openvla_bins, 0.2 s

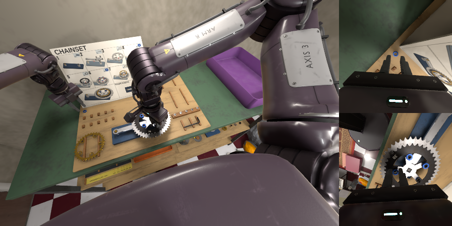R -62 44 498, 0 56 83, -78 -52 35, 16. L -480 -33 606, 1 57 82, 52 -70 48, 26. Base. Camera 1388, 0 -56 -83

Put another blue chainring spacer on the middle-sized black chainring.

128 128 128 128 128 128 0 125 131 133 129 127 127 61 128 128 128
